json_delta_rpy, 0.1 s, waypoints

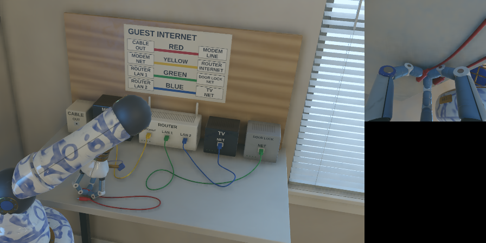R 374 -46 1, -13 28 -95, -99 -10 11, 8, tips 0 -14 131, 9 8 130, -4 8 130. Base. Camera -616 -497 848, 87 12 -47, 16 -99 4

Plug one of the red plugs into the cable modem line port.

{"arm": {"position": {"x": 0.0, "y": 0.0, "z": 2.8}, "rotation": {"roll": 0.2, "pitch": 0.2, "yaw": -0.6}, "grip": 0.00, "thumb": {"thumb_x": 0.0, "thumb_y": 11.9, "thumb_z": -7.0}, "index": {"index_x": -12.0, "index_y": -9.5, "index_z": -10.0}, "middle": {"middle_x": 9.4, "middle_y": -11.0, "middle_z": -11.0}}, "base": {"forward": 0.0, "left": 0.6, "turn_left": 0.0}}
